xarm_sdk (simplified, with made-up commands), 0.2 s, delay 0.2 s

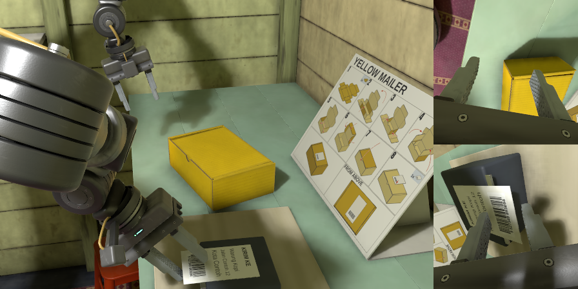R 499 -282 91, 64 -4 -77, -77 4 -64, 39. L 454 256 163, 25 3 -97, 96 12 26, 64. Base. Camera 446 -847 571, 16 88 -44, 98 -18 -1
right.set_servo_cartesian([499.2, -282.0, 91.5, -140.3, -0.4, -93.3])
right.set_gripper_position(304)
left.set_servo_cartesian([454.0, 255.5, 162.5, 165.2, 0.1, 97.3])
left.set_gripper_position(493)
base.move(0.0, 0.0, 0.0)

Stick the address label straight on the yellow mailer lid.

right.set_servo_cartesian([505.6, -281.1, 108.3, -140.3, -0.2, -93.1])
left.set_servo_cartesian([454.1, 255.8, 162.4, 165.2, 0.1, 97.3])
